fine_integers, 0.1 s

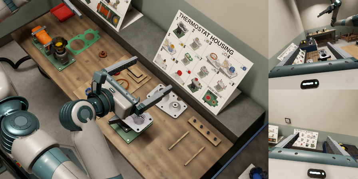R 460 -383 1483, 95 12 -29, 13 -99 0, 128. L 566 128 1293, 4 -100 -7, -100 -4 -6, 128. Base. Camera 114 -782 2234, 32 43 -84, 81 -59 0
45966,-38254,148267,-24621,-1629,-18218,12800,56608,12846,129297,12604,-12904,12481,12800,0,0,0

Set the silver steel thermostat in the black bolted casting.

45992,-37867,148382,-24615,-1632,-18233,12800,56635,13194,129275,12598,-12907,12491,12800,-103,-1142,91
